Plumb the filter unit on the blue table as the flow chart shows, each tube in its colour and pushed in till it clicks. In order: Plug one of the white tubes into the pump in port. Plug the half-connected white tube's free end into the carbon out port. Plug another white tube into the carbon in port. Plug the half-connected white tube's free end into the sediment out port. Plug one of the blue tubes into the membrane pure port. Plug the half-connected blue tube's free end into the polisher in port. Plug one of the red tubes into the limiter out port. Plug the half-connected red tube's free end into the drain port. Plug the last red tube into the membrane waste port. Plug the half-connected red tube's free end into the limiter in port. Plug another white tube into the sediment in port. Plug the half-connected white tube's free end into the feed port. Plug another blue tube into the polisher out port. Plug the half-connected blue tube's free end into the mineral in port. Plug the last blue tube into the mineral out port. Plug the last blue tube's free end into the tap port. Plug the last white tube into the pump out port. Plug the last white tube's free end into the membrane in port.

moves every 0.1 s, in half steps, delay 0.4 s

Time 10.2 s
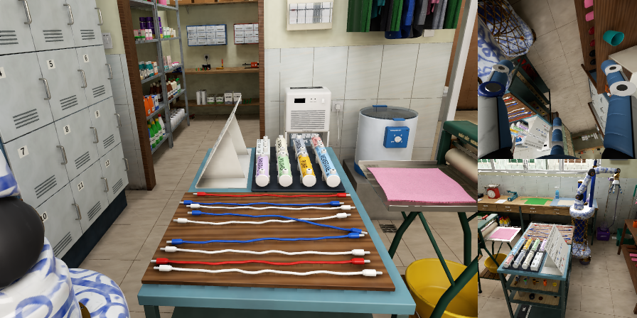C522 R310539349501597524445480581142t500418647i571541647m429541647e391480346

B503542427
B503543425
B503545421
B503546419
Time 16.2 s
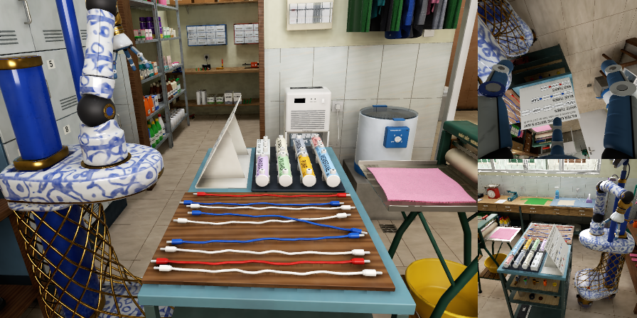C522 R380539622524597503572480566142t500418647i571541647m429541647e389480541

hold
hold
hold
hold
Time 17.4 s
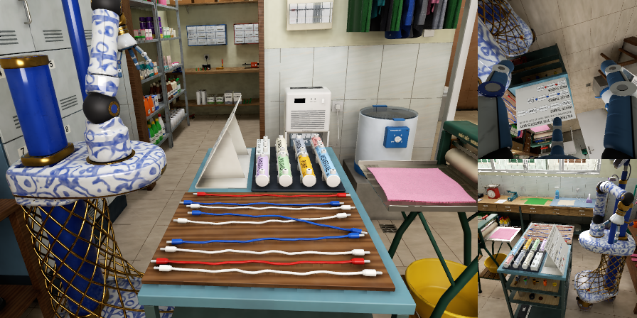C522 R382539629524597503573480565142t500419647i570541647m430541647e391479549

R638498475517526493500t500505500i491495500m509495500
R637498473517524493500t500506500i491495500m509495500
R638498466515524494500t500507500i491495500m509495500
R634500459515524494500t500507500i491494500m509494500
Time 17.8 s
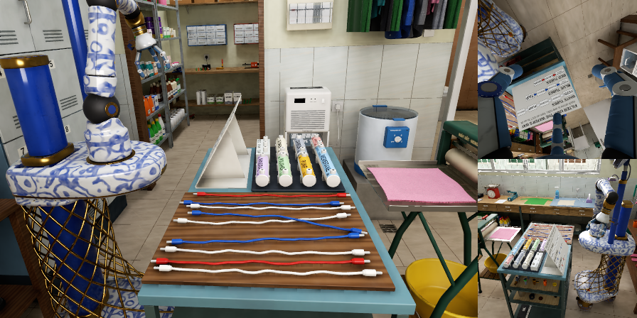C522 R405539625527596508581473553120t500432647i559534647m441534647e392476539

R630500449517526493500t500508500i490494500m509494500
R625498441517524493500t500508500i490494500m510494500
R622498431515524494500t500508500i490494500m510494500
R618500424515524494500t500508500i489494500m511494500
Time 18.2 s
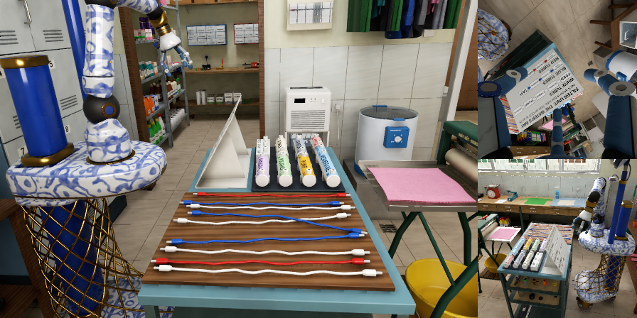C522 R438539618533593514588464531095t500441647i546527647m454527647e393475533

R613500416515524494500t500510500i489494500m511494500
R605498411514522492500t500512500i489494500m512494500
R600500405512522493500t500512500i488493500m512494500
R599500400513522495500t500513499i489494499m511494499
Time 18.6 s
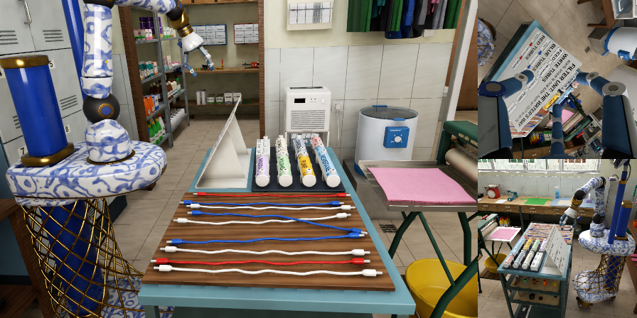C522 R464539605539590517590458511070t500451647i535520647m465520647e393474528

R595500396513522495500t500513499i494497499m506496499
R593500393513522495500t500513500i496498500m504497500
R586502390513522495500t500504500i498499499m502499499
R580502384512522493500t500506497i489493495m511493495
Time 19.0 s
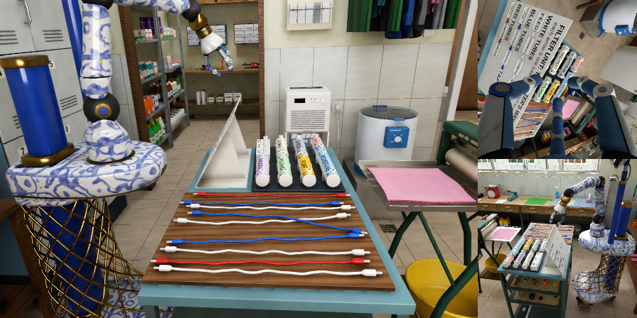C522 R486539586546587519589455492041t500465647i522512647m478513647e394474524

R570504378512522493500t500502500i499499500m501500500
R562506376513522495500t500505499i496498498m504498498
R554508371513522495500t500511496i489494493m511493493
R545508367511520496500t500500501i503502502m496502502
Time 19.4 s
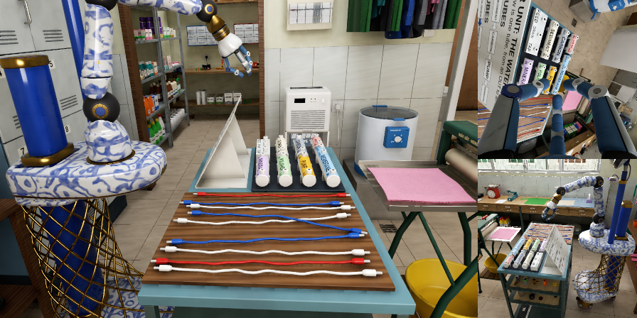C522 R505539563552583520585454473024t500477647i516510646m484509646e397474522

R534508364511520496500t500500501i501500501m499501501
R529508363510520494500t500496503i509505505m491506505
R522510360510520494500i505503502m495503502
R518510360511520496500t500499501
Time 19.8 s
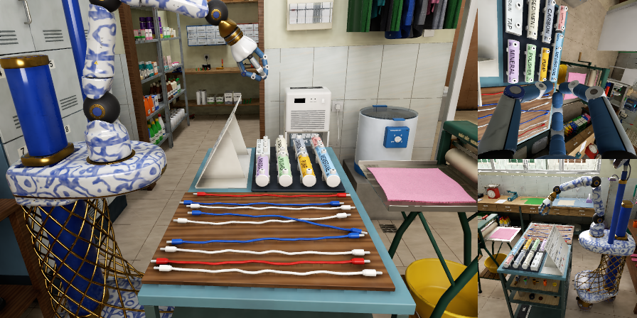C522 R518540537558579519577454456004t500486643i507504642m493504642e401475519

R515510364511518496500
R516512361511518496500
R515510359511520496500
R516510361511520496500
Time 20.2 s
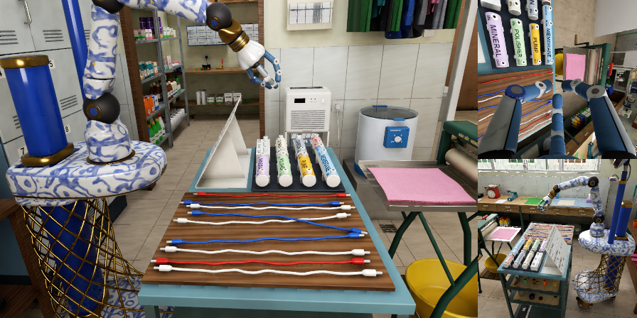C522 R523542508563576517569456442019t500482646i515508646m485509646e406476514

R516510365510518494500
R515510371509518495500
R511508396507516496500
R507506429505510497500
